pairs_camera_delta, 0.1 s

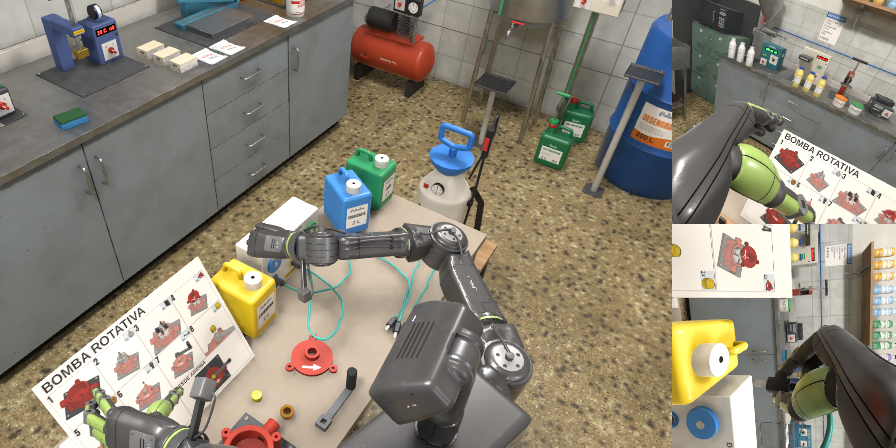R -177 57 1313, -23 3 97, -96 -13 -23, 3, tips 10 32 124, 16 57 126, 6 45 63, -10 43 56, -21 42 51. L -303 262 853, -28 -17 95, 96 4 28, 96, tips 15 12 123, 21 -106 124, 4 -106 125, -13 -107 122, -28 -104 102. Base. Camera 1180, 4 -75 -66

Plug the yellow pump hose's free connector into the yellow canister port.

R: position x=-12 y=+10 z=-4 rotation rx=+4.4 ry=+0.0 rz=-7.3 grip=-3 thumb thumb_x=+7 thumb_y=+22 thumb_z=-7 index index_x=+3 index_y=-20 index_z=-8 middle middle_x=+0 middle_y=+0 middle_z=+0 ring ring_x=+0 ring_y=+0 ring_z=+0 little little_x=+1 little_y=-1 little_z=+1 | L: position x=+0 y=+0 z=+0 rotation rx=+0.0 ry=+0.0 rz=+0.1 | base forward=+0 left=+0 turn_left=+0.0
